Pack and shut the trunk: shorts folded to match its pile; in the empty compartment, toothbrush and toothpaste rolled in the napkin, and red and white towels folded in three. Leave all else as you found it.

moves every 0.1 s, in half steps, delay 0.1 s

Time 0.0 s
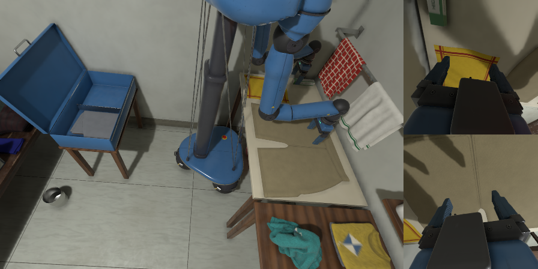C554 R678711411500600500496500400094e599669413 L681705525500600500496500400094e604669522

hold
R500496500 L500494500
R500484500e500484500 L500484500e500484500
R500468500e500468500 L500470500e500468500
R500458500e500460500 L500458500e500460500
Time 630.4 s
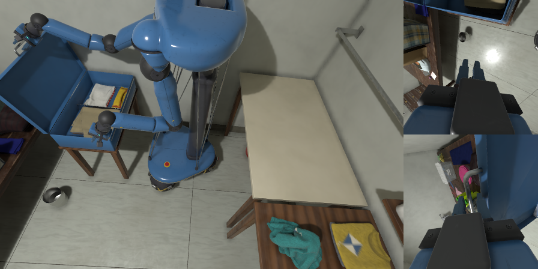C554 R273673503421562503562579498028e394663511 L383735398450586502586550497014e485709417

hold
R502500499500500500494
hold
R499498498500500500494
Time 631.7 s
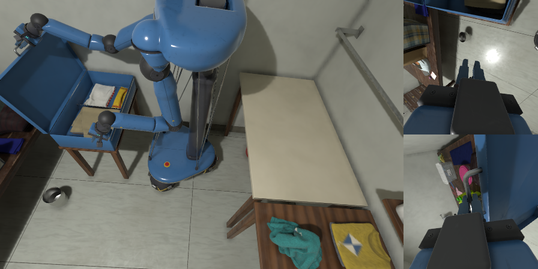C554 R273673503421561503561579497010e394663511 L383735397450586502586550497014e485709417

hold
hold
hold
R515498499
R529494499
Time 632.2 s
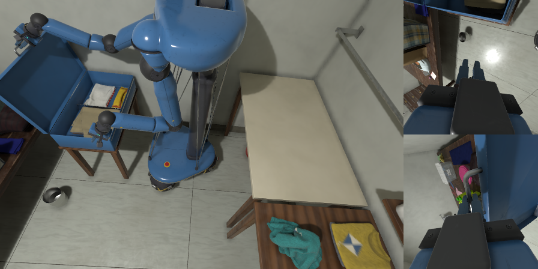C554 R274673503421561502561579497010e395664511 L383735397450586502586550497014e485709417

R540494500
R548494498
R555496499503500496500
R562498498
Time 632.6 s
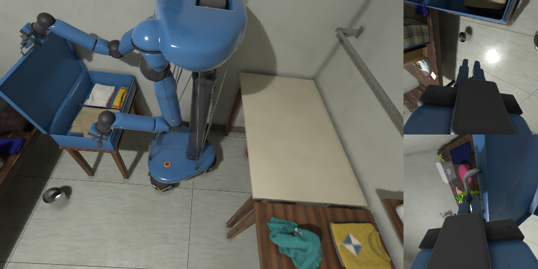C554 R282671502421561502561579497010e398670511 L383735397450586502586550497014e485709417

R571500498
R577504497503500496500
R580508498502500495500
R578512499
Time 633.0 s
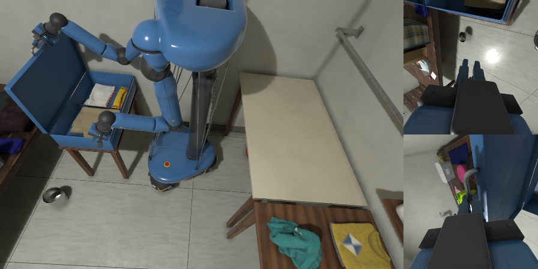C554 R298670502421562502561579497010e406680510 L383735397450586502586550497014e485709417

R577518497502500495500
R575522498
R575526498502500495500
R575528498502500495500
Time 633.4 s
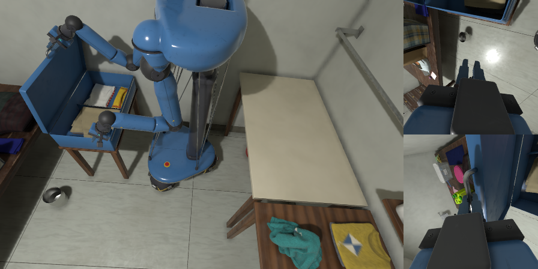C554 R318672501422563503563578497010e419692510 L383735397450586502586550497014e485709417

R572532497
R571536498502500495500
R569538499
R566542498502500495500
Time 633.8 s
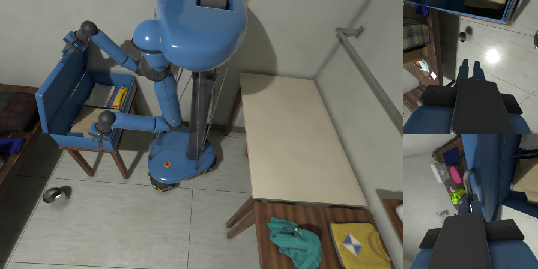C554 R333677500423564503564577497010e428698511 L383735397450586502586550497014e485709417

R564544499
R562546498500500496500
R555546499
R547544499
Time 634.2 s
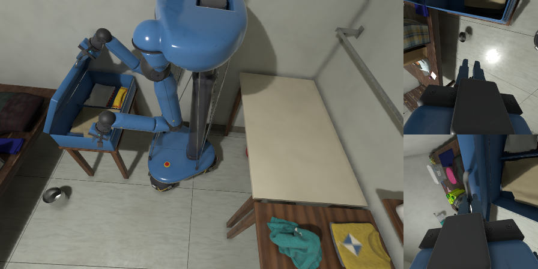C554 R348685500424565503565576497010e443705512 L383735397450586502586550497014e485709417

R533536499501500497500
R521528501
R507518501
hold
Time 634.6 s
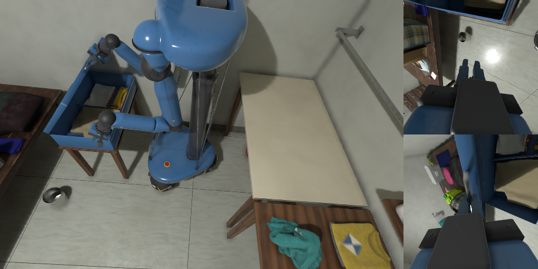C554 R357691500425566503566575497010e455709515 L383735397450586502586551497014e485709417

hold
hold
R512514501
R531526500499500498500
R540534500
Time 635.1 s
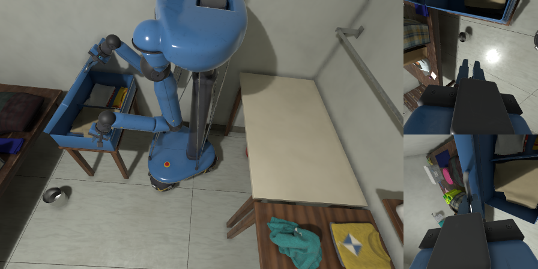C554 R359693499425566503566575497010e460710516 L383735397450586502586550497014e485709417

R544538498500500500500
R548546498
R551552499499500498500
R551556499
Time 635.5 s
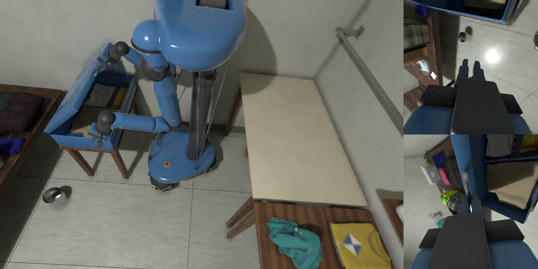C554 R368701499426567503567574498010e471711520 L383735398450586502586550497014e485709417

R549558500500500500497
R547560499
R545562500499500498500
R542564499
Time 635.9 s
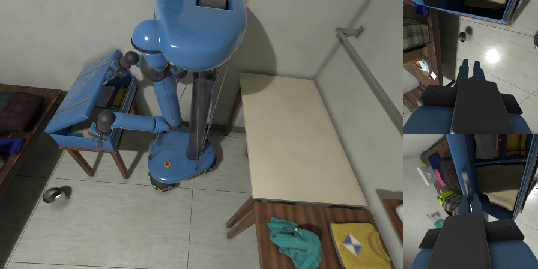C554 R380717499426568503568574498010e492708529 L383735397450586502586550497014e485709417

R539564498
R536566500499500498500
R533568499
R531568500
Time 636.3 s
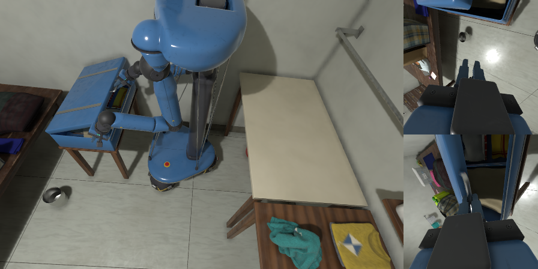C554 R389732498427569502569573498010e501705536 L383735397450586502586550497014e485709417

R527568500499502498500
R524564499
R520558499499500498500
R516550501
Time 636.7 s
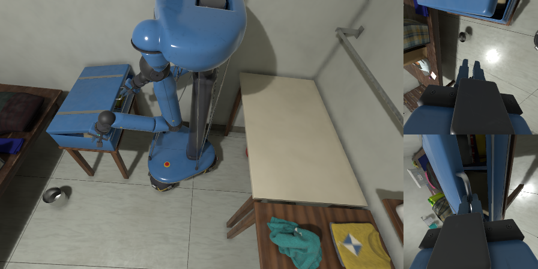C554 R394748498428569502569572498010e504703540 L383735398450586502586550497014e485709417

R513542500
R512534501499502498500
R509528500
R509520500
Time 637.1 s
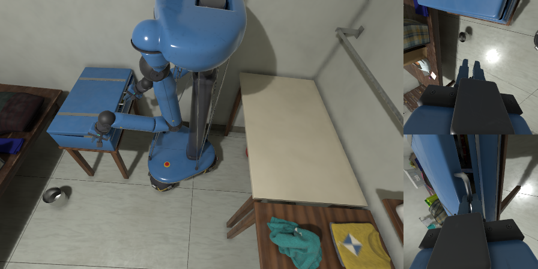C554 R395758498428570502570572498010e503703541 L383735397450586502586550497014e485709417

R507512501
R507504501
hold
hold
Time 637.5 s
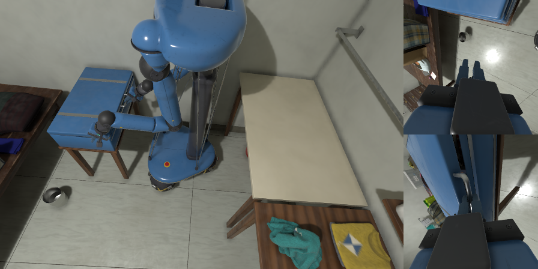C554 R396761498428570502570572498010e503703540 L383735397450586502586550497014e485709417

R504500500
R504504500
R503504501
R504506500
